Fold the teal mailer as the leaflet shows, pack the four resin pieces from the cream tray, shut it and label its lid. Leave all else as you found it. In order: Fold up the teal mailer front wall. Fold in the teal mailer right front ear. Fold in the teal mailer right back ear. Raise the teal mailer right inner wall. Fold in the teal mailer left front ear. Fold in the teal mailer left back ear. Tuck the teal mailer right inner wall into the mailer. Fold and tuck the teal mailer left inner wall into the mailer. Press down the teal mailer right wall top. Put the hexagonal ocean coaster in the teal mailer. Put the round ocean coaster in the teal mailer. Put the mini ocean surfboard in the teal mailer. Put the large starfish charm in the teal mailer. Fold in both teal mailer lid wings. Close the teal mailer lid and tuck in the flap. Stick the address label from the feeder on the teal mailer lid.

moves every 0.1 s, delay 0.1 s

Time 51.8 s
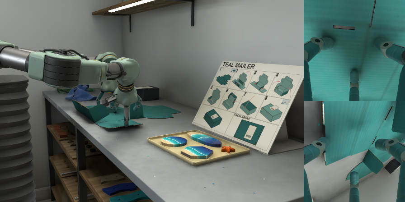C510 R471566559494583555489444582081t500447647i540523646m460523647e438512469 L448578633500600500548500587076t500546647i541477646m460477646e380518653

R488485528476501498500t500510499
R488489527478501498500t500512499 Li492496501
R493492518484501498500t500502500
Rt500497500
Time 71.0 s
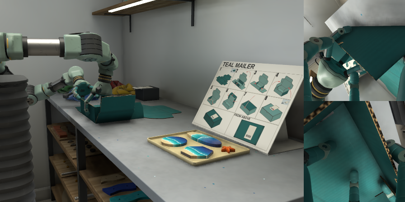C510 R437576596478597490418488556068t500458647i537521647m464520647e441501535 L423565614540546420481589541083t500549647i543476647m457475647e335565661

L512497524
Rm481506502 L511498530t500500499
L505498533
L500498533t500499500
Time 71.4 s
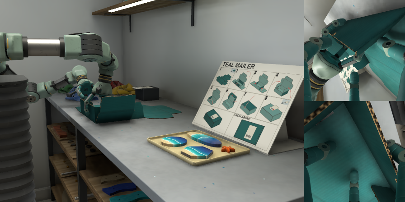C510 R437577596478597490418487556068t500458646i537521647m464521646e441501535 L426564622540545420480589541083t500550647i543476647m457475647e337562663

Rt500497502 L494499532t500499500
L491499532500499500500i499500500m501500500
L496498539500495501500t500495499i493504499m507504499
L504497548500490501500t500499500i499500500m501500500
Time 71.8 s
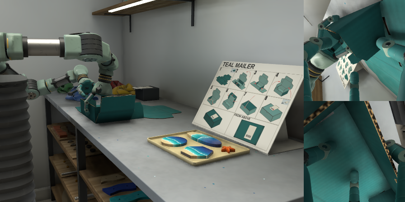C510 R437576596478597490418488556068t500459646i537521647m464521647e441501535 L424564634541545421480589541080t500548646i541476647m459476646e334557669

L516497554500486501500
Rt500496501 L524498555501485500500
Ri495495498 L531499553501484500500m499500500
L536501550501484500500
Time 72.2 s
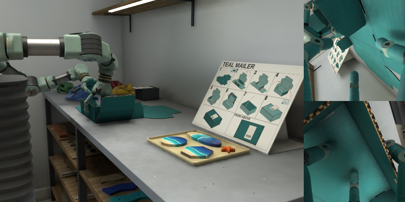C510 R437576596478597490418488556068t500459647i536521647m464521646e441501535 L430563651552546428473589537080t500548647i541476647m459476647e335552672

L542505545501484501500e531486495
Ri495496499 L544509537501485501500
L535514524501489501500
Rm481506501 L521517511
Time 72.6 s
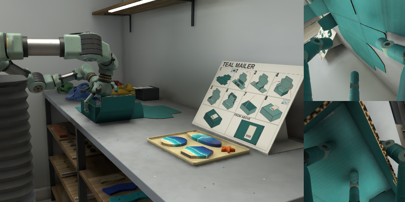C510 R437576596478597490418488557067t500459646i536521646m464521646e441501535 L444566665563546437467589533080t500548647i541476647m458476646e345548670

L508514503
Ri496496499 L503508499
L503503494500499500500
L505500490
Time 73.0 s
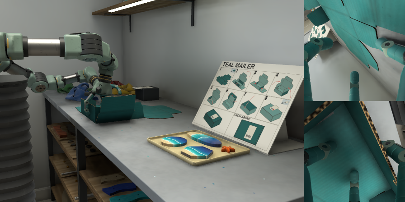C510 R437577596478597490418488557067t500459646i536521646m464521646e441501535 L446569665564547439466588533080t500548647i541476647m458476646e346549669

L505500490
Ri496496500 L503499493
L502497495
L502493495
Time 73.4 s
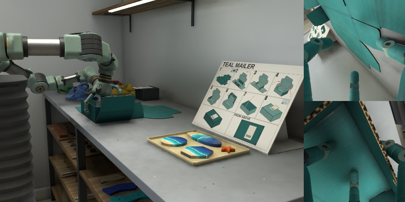C510 R437577596478597490418488557067t500458646i536521646m464521646e441501535 L447569664564547440466588533081t500549647i541476647m458476646e346549668

L502488495
L502484494t500497500
Ri497497499 L503479492t500496500
Rm480507502 L505477489
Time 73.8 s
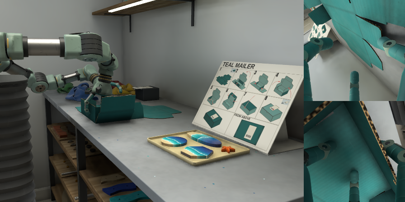C510 R437576596478597490419488557067t500458646i536520647m464521646e441501535 L447565663564548440466588533082t500551647i541476647m458476646e346548669

L507474484t500495500
L509475481
L508482483t500495500
Lt500497500
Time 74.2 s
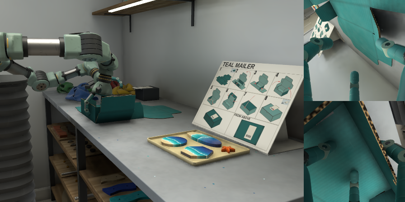C510 R437576596478597490419488557067t500458646i536520647m464521646e441501535 L448558660564548440466588534079t500547646i541476647m458476646e347547670

hold
Lt500502501
Lt500503501
Ri497498499 Lt500504501
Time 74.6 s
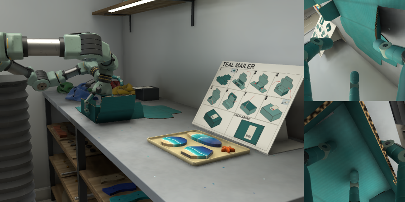C510 R437576596478597490418488557067t500458646i536521647m464521646e441501535 L449556658564548440466588533077t500543646i541476647m458476646e348546669

L500504503t500505501
Ri497498500 L496508512499501499500t500506501
L493514521498501498500t500507501
Ri498497500 L492519524
L493524521498500498500t500501500
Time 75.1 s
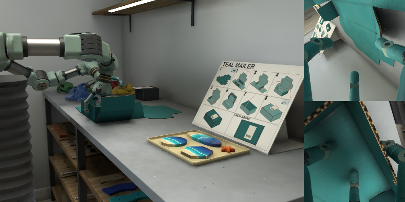C510 R437576596478597490418487557067t500459646i536521647m464521647e441501535 L448558661564547439466588533080t500549647i541476647m458476646e348546670

L496530512498500498500t500499500
Rt500495501 L500528502t500498499
L504520494
L507508487
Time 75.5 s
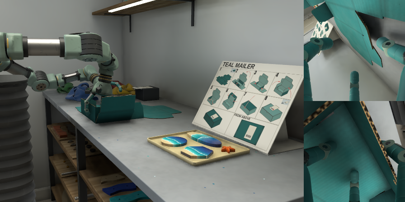C510 R437576596478597490419487557068t500459646i536521647m464521647e441501535 L446566666565544438469590531081t500549647i541476647m458476646e347547669

L510501482
L509496481
L508492485e506504493
L506485487
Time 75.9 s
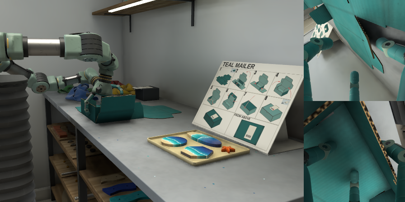C510 R437576596478597490419487557068t500459646i536521647m464521647e441501535 L449568662565544438469590530080t500548646i541476647m458476646e348549667

Ri498497499 L506479488
L507474485
Rt500495501 L510473481
L513476475
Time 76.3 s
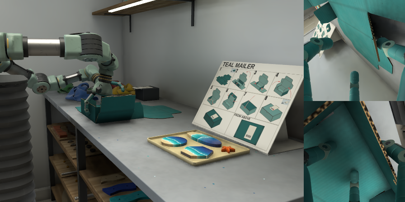C510 R437576596478597490419487557068t500459646i536521647m464521647e441501535 L451562657565544438469590530080t500549646i541476647m458476646e350549666

L516481470501500501500t500499501
L518488465502500502500
L520496461503500503500t500498501
L520506460504500504500t500497500
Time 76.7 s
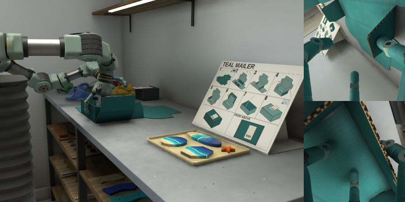C510 R437576596478597490419487557068t500459646i536521646m464521647e441501535 L456556648564545438468589532081t500550647i541476647m458476646e354549664

Rt500494501 L520516461505500506500
L518524466505500506500
L515530473504500505500
L510527482
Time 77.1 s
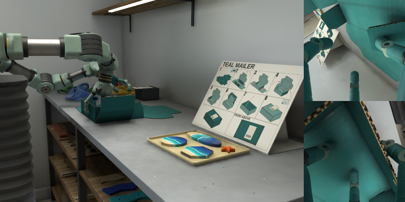C510 R437576596478597490419487557068t500459646i536521646m464521647e441501535 L462561636562552441463585536079t500547647i541476647m458476646e360550658

Rt500494502m479507501 L505519491t500500499
L502508496
Ri498498500
Lt500502500
